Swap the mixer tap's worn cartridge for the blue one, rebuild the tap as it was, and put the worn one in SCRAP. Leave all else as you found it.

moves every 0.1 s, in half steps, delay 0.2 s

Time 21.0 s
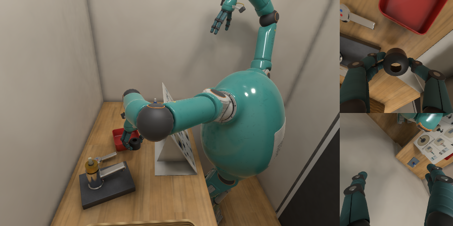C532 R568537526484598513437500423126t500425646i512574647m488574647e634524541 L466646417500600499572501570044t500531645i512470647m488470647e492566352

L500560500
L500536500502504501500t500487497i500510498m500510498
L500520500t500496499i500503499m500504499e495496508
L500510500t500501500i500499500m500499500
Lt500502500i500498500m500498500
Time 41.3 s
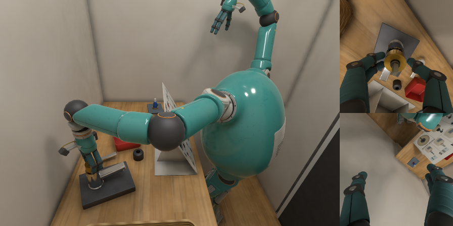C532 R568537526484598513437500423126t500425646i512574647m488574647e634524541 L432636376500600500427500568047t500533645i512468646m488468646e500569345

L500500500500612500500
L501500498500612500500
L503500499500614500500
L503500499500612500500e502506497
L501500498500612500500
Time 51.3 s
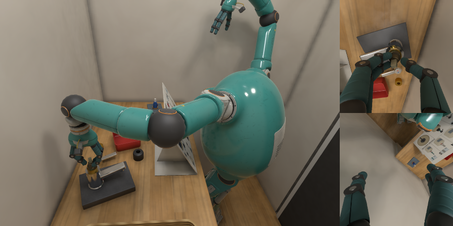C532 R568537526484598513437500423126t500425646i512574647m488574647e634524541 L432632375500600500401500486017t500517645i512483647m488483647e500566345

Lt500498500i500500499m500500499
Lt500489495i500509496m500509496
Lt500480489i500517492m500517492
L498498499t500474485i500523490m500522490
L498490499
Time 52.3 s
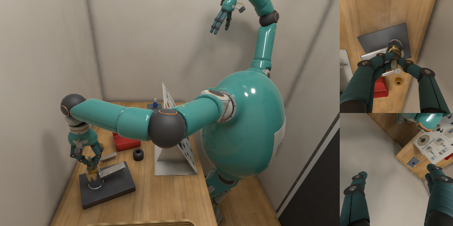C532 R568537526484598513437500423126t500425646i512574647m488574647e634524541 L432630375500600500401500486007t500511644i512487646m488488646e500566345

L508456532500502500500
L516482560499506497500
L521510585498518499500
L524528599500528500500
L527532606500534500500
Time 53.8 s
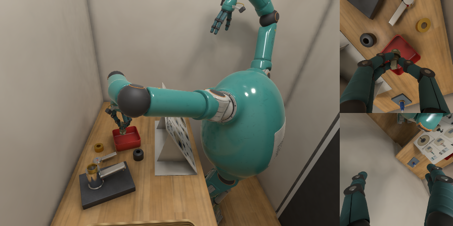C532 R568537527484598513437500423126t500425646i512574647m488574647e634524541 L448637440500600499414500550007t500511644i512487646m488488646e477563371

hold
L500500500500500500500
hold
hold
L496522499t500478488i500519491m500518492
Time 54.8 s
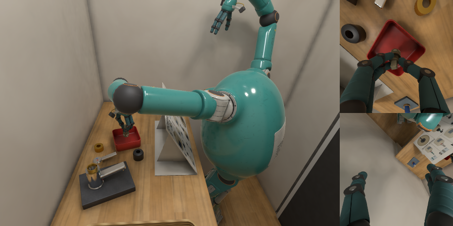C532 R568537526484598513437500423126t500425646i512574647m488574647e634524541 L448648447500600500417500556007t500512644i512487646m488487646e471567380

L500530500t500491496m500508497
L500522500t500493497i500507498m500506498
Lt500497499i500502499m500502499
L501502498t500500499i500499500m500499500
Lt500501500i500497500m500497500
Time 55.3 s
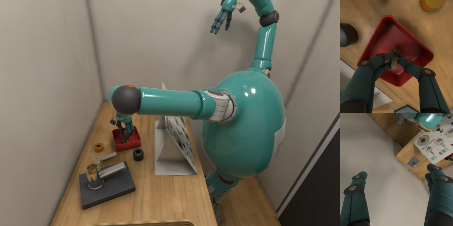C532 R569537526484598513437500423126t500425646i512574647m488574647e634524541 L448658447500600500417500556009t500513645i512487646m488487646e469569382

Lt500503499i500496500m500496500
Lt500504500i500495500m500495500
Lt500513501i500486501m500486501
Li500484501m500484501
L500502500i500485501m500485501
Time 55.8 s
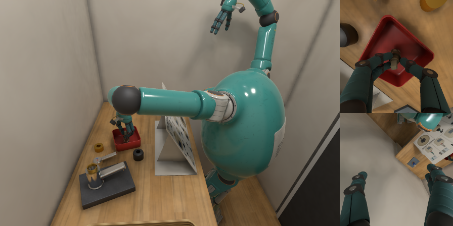C532 R568537527484598513437500423126t500425646i512574647m488574647e634524541 L448658447500600500417500556015t500516645i512484646m488484646e469569382

L500496500i500495500m500494500
L500476500i500502500m500501500
L500454500m500504500
L502442501
L503440509
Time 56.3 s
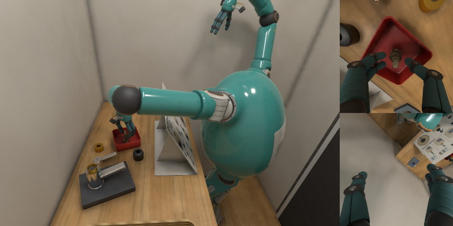C532 R568537526484598513437500423126t500425646i512574647m488574647e634524541 L448656447500600500417500556041t500527646i512470647m488469647e470569382

L514450538500504500500i500501500
L524464566500508500500
L535480590500516500500e480488575
L540492603500524500500e479490591
L543496607500528500500
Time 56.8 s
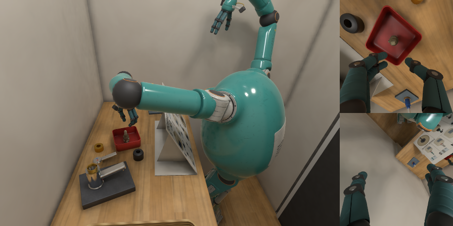C532 R568537526484598513437500423126t500425646i512574647m488574647e634524541 L452642457500600500420500560037t500528646i512473647m488473647e470565385

L543498607500528500500
L543498607500528500500
L542498608500528500500
L542498608500530500500
L543496607500528500500e517504602
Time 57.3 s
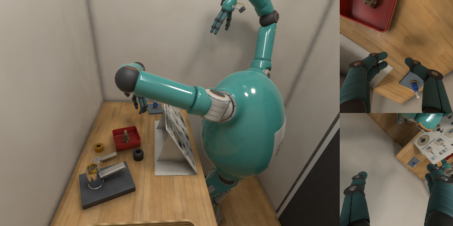C532 R568537526484598513437500423126t500425646i512574647m488574647e634524541 L463641486500600499438500578037t500528646i512473647m488473647e465564411

L543496607503528499500e524506602
L543496607503528499500e530510601
L543500607500528500500
L540498603500528500500
L533496588502524501500
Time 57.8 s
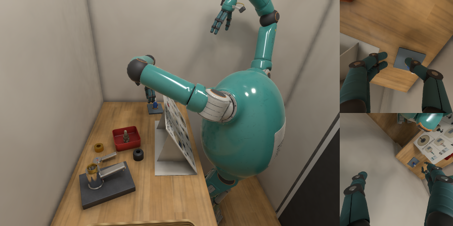C532 R568537526484598513437500423126t500425646i512574647m488574647e634524541 L474640515500600499461501592037t500528646i512473647m488473647e470567439

L526498567502518501500
L515500536
hold
hold
L498500499
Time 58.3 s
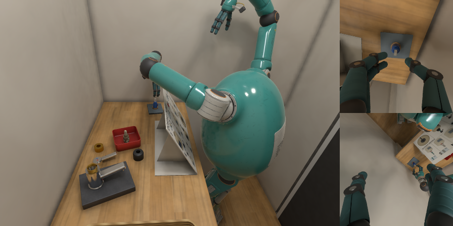C532 R569537527484598513437500423126t500425646i512574647m488574647e634524541 L481640533500600499476501597037t500528646i512473647m488473647e480571459

L500506500500502500500
L498528499500504500500
L497552498500506500500
L496568499
L497568501t500494500i500505500m500505500
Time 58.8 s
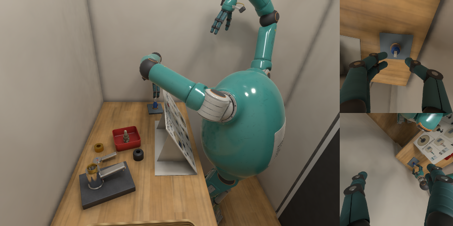C532 R569537526484598513437500423126t500425646i512574647m488574647e634524541 L481644533500600500478500598037t500528646i512473647m488473647e480572459

L500556500
L500538500t500494500i500505500m500505500
L500518500t500494500i500505500m500505500
Lt500494500i500505500m500505500
Lt500497500i500505500m500505500
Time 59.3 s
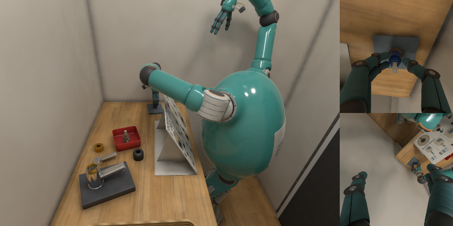C532 R568537527484598513437500423126t500425646i512574647m488574647e634524541 L481657533500600500479500598027t500522646i512477647m488477647e479581460

Lt500500499i500505500m500500499
Lt500496498i500502499m500503499
L500498500t500491497i500503498m500505498
L500492500t500487496i500505498m500508498
L498476499t500490497m500507498
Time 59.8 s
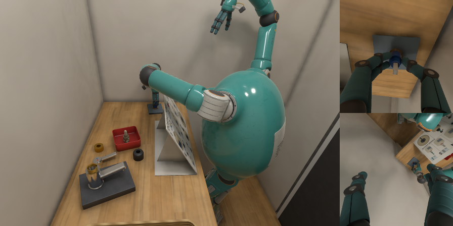C532 R568537526484598513437500423126t500425646i512574647m488574647e634524541 L481658533500600500479500598022t500520646i512482647m488479647e479581460

L497460491t500492497
L490446467m500508498
L483438441500498500500
L475442421500496500500
L471450409500496500500t500491497i500506498
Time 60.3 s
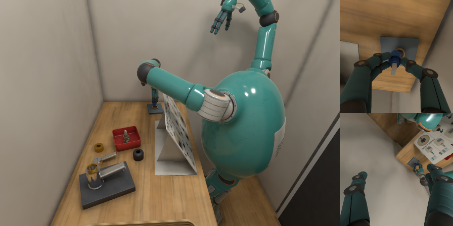C532 R569537527484598513437500423126t500425646i512574647m488574647e634524541 L479649528499600500479500598020t500518645i512481646m488479647e477576457

L470460404498496499500i500507498m500509498e469460405
L471464402498496499500t500490496m500510497
L469470401498496499500t500489496i500508497
L467476400500494500500
L468480398
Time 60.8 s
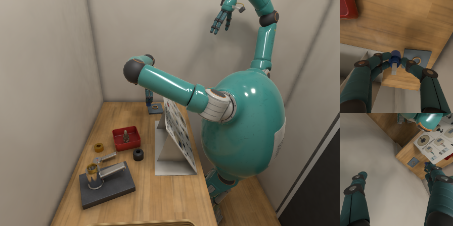C532 R568537527484598513437500423126t500425646i512574647m488574647e634524541 L472637503499600500475500597020t500518645i512482646m488479647e468565432

L470482397498496499500
L468484398498496499500
L467486397498496499500e512490401
L467486397498496499500
L468484398500494500500
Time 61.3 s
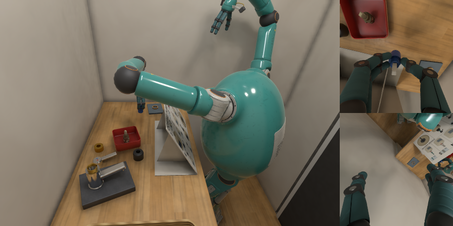C532 R568537527484598513437500423126t500425646i512574647m488574647e634524541 L463632475500600500471500596020t500518645i512482646m488479647e466562404

L468484398
L467484400498496499500
L468484398498496499500
L468484398500496500500
L468484398499496502500
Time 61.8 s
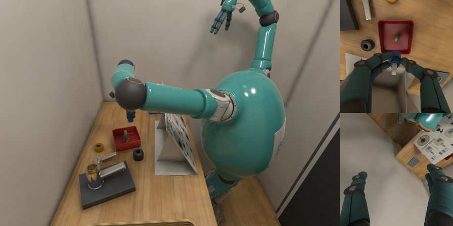C532 R568537526484598513437500423126t500425646i512574647m488574647e634524541 L455628447500600500467500594020t500518645i512482646m488479647e474562378

L467484397497494501500
L467484397498494499500
L468484398500496500500
L468484398500496500500
L468484398499496502500
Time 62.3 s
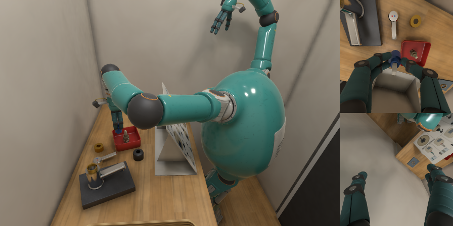C532 R568537526484598513437500423126t500425646i512574647m488574647e634524541 L446623420500600500463500593020t500518645i512482646m488479647e486563359

L469484401499496502500
L468484398500494500500e530510472
L467484397
L469484401500496500500
L475488414497496501500
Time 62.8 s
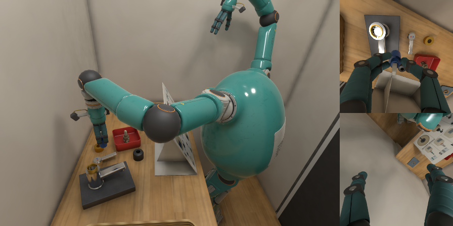C532 R569537526484598513437500423126t500425646i512574647m488574647e634524541 L439619395500600500459500591020t500518645i512482646m488479647e497565348

L480490435
L489494466
hold
hold
L501504503500498500500
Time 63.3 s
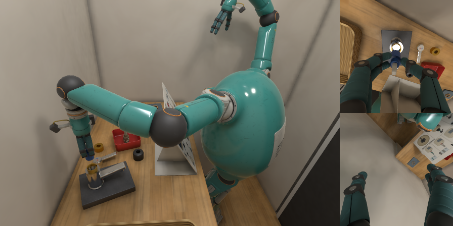C532 R568537526484598513437500423126t500425646i512574647m488574647e634524541 L433616375500600500457500590020t500518645i512482646m488479647e501566345

L497524505500496500500
L494546506500496500500
L495554504
L498550503
L499540502
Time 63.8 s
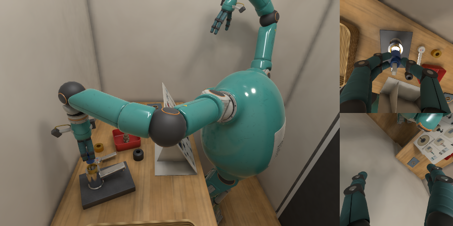C532 R568537526484598513437500423126t500425646i512574647m488574647e634524541 L432623376500600500455500589020t500518645i512482646m488479647e500566345

L500530500
L500524500
L499524502
L499524502
L499522502
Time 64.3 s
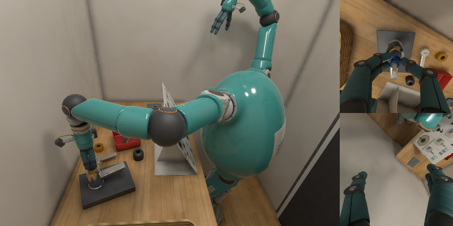C532 R569537526484598513437500423126t500425646i512574647m488574647e634524541 L432632376500600500455500589020t500517645i512482646m488479647e500566346

L499514502
hold
hold
hold
L499504502t500495499i500504499m500506499
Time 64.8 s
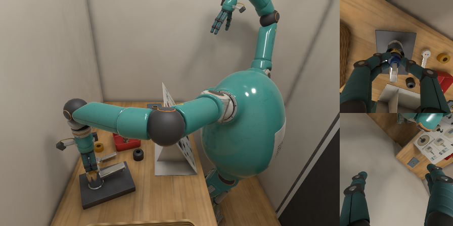C532 R569537526484598513437500423126t500425646i512574647m488574647e634524541 L432635376500600500455500589020t500517645i512482646m488479646e499566346

L499502502t500501500i500501500m500501500
L499500502t500502500i500499500m500499500
Lt500503500i500497500m500497500
L500498500t500504500i500496500m500496500
L500494500t500500499i500500499m500501500
L500474500t500509500i500492500m500492500
L500452500t500515500i500487500m500488500e503506495
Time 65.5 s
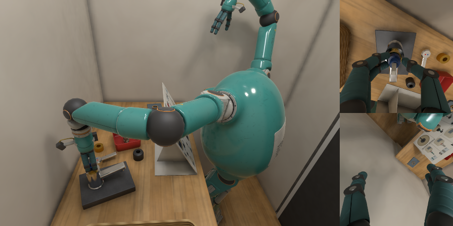C532 R568537526484598513437500423126t500425646i512574647m488574647e634524541 L432635376500600500455500589026t500521645i512478646m488476647e499566346

L500434500i500488501m500489500
L499428504500496500500m500495500
L496448521498482499500
L490474541500466500500
L486500555500452500500
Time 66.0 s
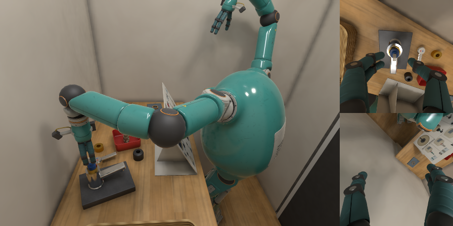C532 R569537526484598513437500423126t500425646i512574647m488574647e634523540 L432622376500600500454500589052t500535645i512466647m488465647e500566345

L483520563501442498500
L485532564501438498500
L484538561500436500500
L486540558500436500500
L486542558500436500500
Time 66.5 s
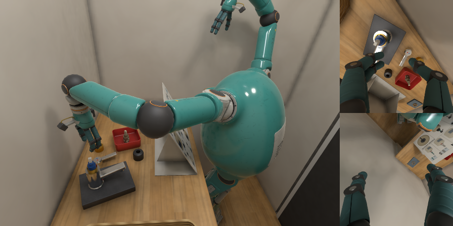C532 R568537526484598513437500423126t500425646i512574647m488574647e634524540 L428622391500600500420500560053t500536645i512465647m488465647e492564352

L484544557500438500500
L484544557500438500500
L486544555500438500500
L487542556500436500500
L486542558500436500500
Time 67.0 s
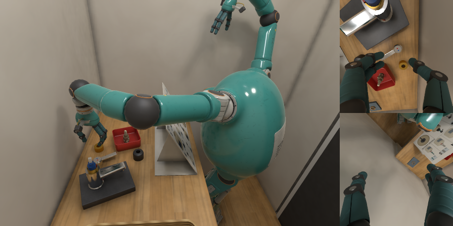C532 R568537526484598513437500423126t500425646i512574647m488574647e634524540 L424633405500600500401500512053t500536645i512465647m488465647e483565361

L484542557502438501500e469502547
L484544557502438501500e470504550
L486542555500438500500
L489540550500442500500
L490534544500450500500
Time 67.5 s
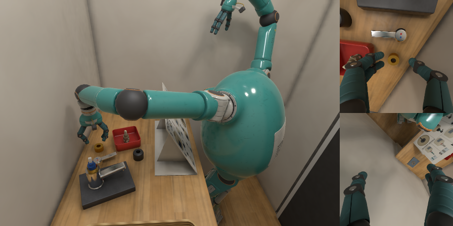C532 R568537527484598513437500423126t500425646i512574647m488574647e634524541 L420646422500600500413500450053t500536645i512465647m488465647e474567374

L492520526500470500500
hold
hold
hold
hold
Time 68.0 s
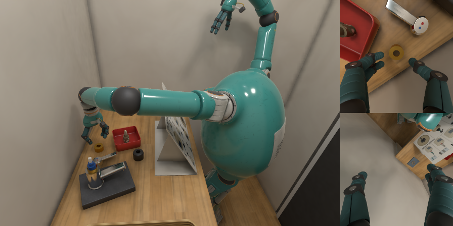C532 R568537527484598513437500423126t500425646i512574647m488574647e634524541 L418653431500600499436500423053t500536645i512465647m488465647e469570382

L500520500
L497542501
L497556501
L498558499t500496500i500504500m500504500
L498546499t500495500i500505500m500505500
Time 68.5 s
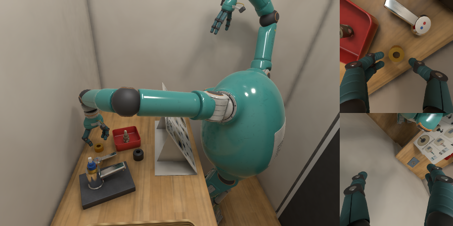C532 R569537526484598513437500423126t500425646i512574647m488574647e634524541 L418655431500600500436500423053t500536645i512465647m488465647e468572383

L498530499i500505500m500505500
L500516500t500495500i500505500m500505500
Lt500495500i500505500m500505500
Lt500495500i500505500m500505500
Lt500498500i500506500m500505500
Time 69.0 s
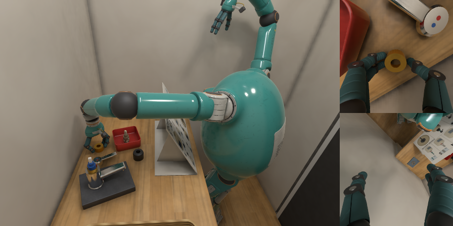C532 R568537526484598513437500423126t500425646i512574647m488574647e634524541 L417667430500600500436500423043t500531645i512470647m488470647e467576385

Lt500494499i500505499m500505499
Lt500483494i500512496m500512496
Lt500474490i500519494m500519494
L500496500t500473489i500520493m500520493
L500492500500498500500t500473489i500521493m500521493
L500478500500492500500
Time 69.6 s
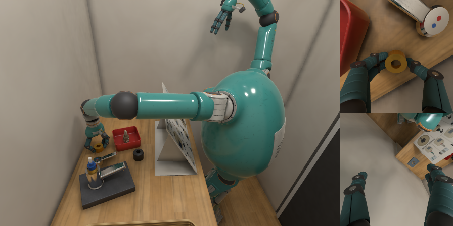C532 R568537526484598513437500423126t500425646i512574647m488574647e634524541 L417667430500600500436500423036t500527645i512474647m488474647e467576385

L503460495500484500500t500474490
L506438476500470500500
L511424454500460500500
L517422437500456500500
L520426429500456500500
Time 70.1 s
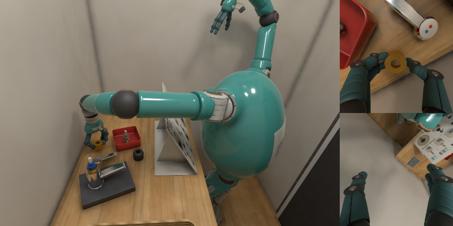C532 R568537527484598513437500423126t500425646i512574647m488574647e634524541 L418659428500600500446500416035t500526645i512474647m488474646e469572382

L522430426500456500500
L521430428501454498500
L519428427501454498500
L520428425498456499500
L521432423498456499500
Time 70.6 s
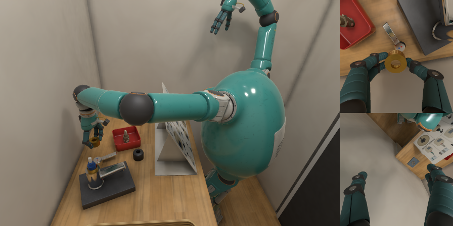C532 R568537526484598513437500423126t500425646i512574647m488574647e634524541 L423639410500600500485500401035t500526645i512474647m488474646e481566364

L523438422500454500500
L524446415501454498500
L524458413499456497500
L520472422498464499500e538512467
L517484437498472499500
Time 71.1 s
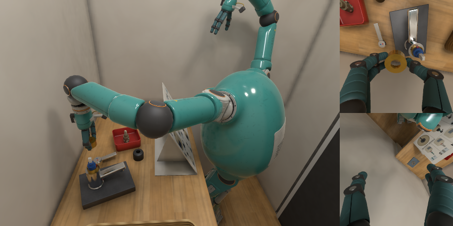C532 R568537526484598513437500423126t500425646i512574647m488574647e634524541 L429621389500600501528501404035t500526645i512474647m488474646e494565351

L510494466500484500500
L502498489500494500500
L500500500
hold
L500504500
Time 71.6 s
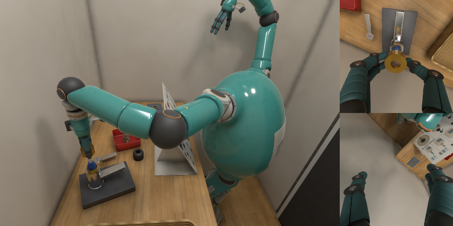C532 R569537526484598513437500423126t500425646i512574647m488574647e634524541 L433617375500600500548500412035t500526645i512474647m488474646e501567345

L500528500
L500554500
L501566498
L500562500
L500538500
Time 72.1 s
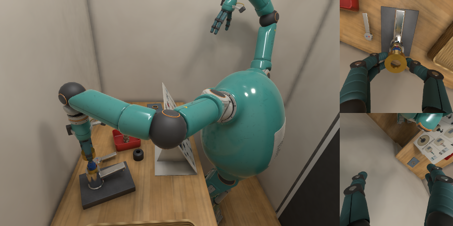C532 R569537526484598513437500423126t500425646i512574647m488574647e634524541 L433621375500600500548500412035t500526645i512474647m488474646e501567345

hold
hold
hold
hold
L500502500
L500506500500498500500
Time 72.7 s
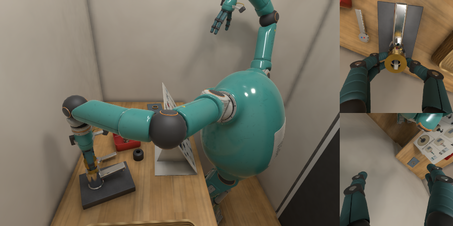C532 R568537526484598513437500423126t500425646i512574647m488574647e634524541 L433632375500600500548500412035t500526645i512474647m488474646e501567345

L501510498500492500500
L500512500500486500500
L500512500500482500500
L500510500500482500500
L500510500500482500500
